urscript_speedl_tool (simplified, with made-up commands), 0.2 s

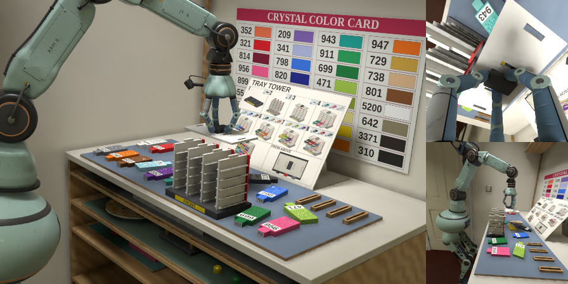R 32 344 1435, 2 100 1, 74 -2 67, 29, tips 0 -23 145, 19 11 146, -20 11 146. Base. Camera 527, 1 26 97, 100 -5 0

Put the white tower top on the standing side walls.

speedl(in_tool([-0.200, -0.135, -0.059, 0.00, -0.01, 0.02]), a=5)
rq_move(228)
set_thumb([0.000, 0.000, 0.000])
set_index([0.000, 0.000, 0.000])
set_middle([0.000, 0.000, 0.000])
set_base([0.000, 0.000, 0.00])
